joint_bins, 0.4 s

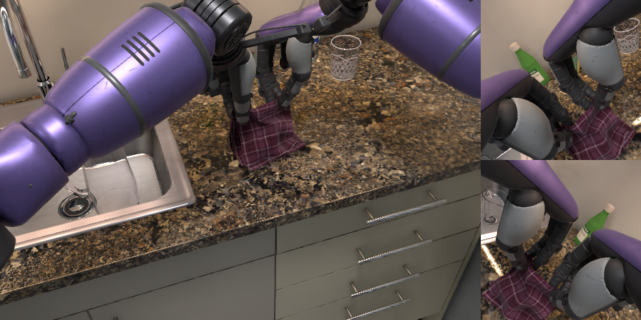R joints 58 6 -36 65 42 -73 1, 961 -46 97, -7 10 -99, 84 54 0, 0, tips 27 72 216, 41 96 219, 11 96 218, -18 75 98, -39 73 89. L joints 67 17 -66 79 36 -74 59, 933 51 96, 0 -11 -99, -100 -1 0, 0, tips 27 -70 215, 41 -96 219, 10 -96 217, -17 -75 98, -38 -74 89. Torso joints 588. Camera 113 202 713, 73 -13 -67, -21 -98 -4

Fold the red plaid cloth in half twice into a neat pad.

133 123 127 111 128 132 123 0 128 128 128 128 128 128 128 128 128 128 128 128 128 128 128 128 125 129 116 132 133 122 0 128 128 128 128 128 128 128 128 128 128 128 128 128 128 128 128
